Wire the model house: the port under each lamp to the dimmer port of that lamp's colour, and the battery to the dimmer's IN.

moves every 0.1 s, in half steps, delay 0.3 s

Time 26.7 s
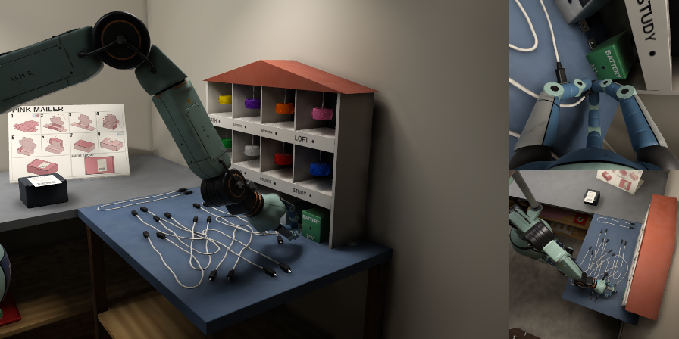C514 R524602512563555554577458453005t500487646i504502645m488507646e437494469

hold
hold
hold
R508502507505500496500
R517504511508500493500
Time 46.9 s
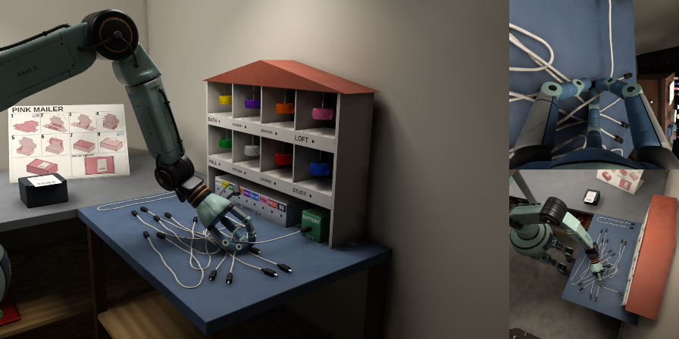C514 R495609502572564474501462408006t500486645i510506645m493504643e422489497

Ri501500501
hold
Rt500498501
R503500499500510500500i501501500m494503503
R502498501500526500500t500497501i502502500m493504503
R501498503500536500500t500496501i504503500m492505503
R501498503500538500500t500497501i504503501m494503502
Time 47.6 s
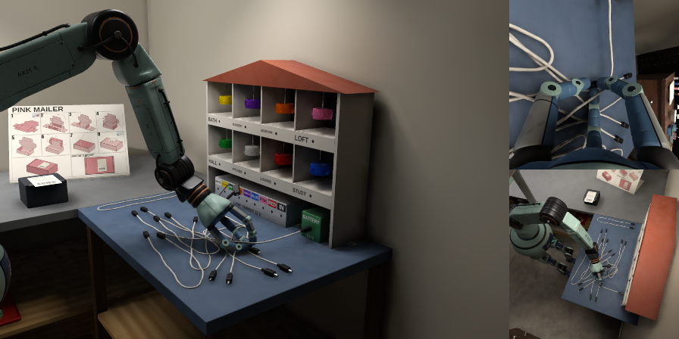C514 R496609502572564474500462408008t500485645i512506646m493504643e422489497

R501498503500538500500
R503496504500538500500t500499501
R501498503500538500500i501501500
R500498504500536500500
R500498504500538500500
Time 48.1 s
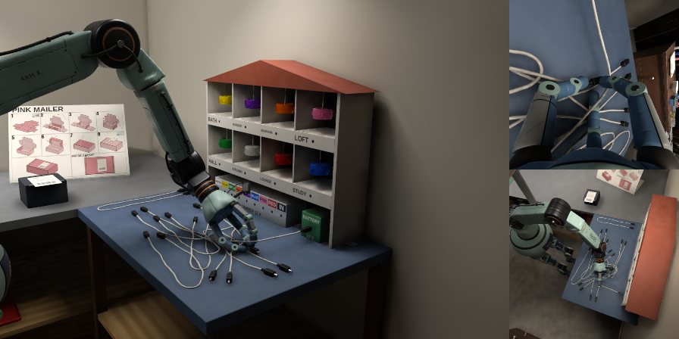C514 R496608502560564452470462412021t500481646i516509647m484509647e422496502

R500498504500538500500
R500500504500538500500
R501502503500536500500i499502500m500500499
R499506502500530500500i499504500
R499512502500518500500
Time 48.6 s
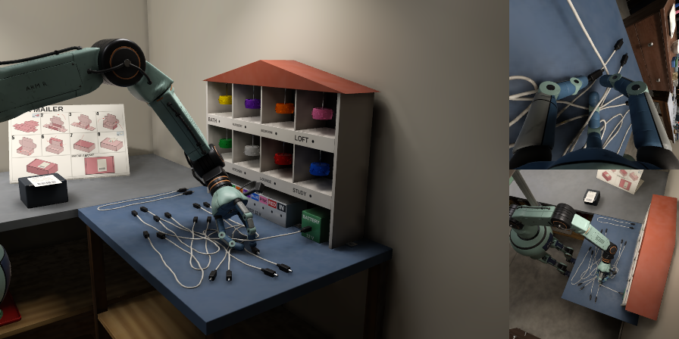C514 R495608503537564433439462430022t500481647i518507646m484509647e424506504

R500512500i498505501
R498508499500502500500
Ri498505501
Rt500497501m499500501
hold
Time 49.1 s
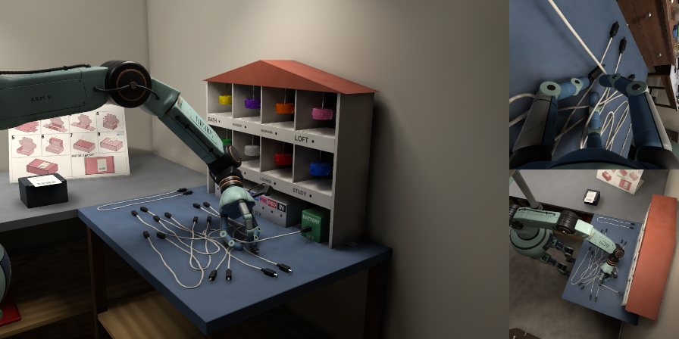C514 R495609503526564428430462440021t500483646i517508646m484510646e426514505

Ri499505500
Rt500496502i499506500m498499501
hold
Rt500495502
R496502503500500500500
R494492511
R489484524m498499500
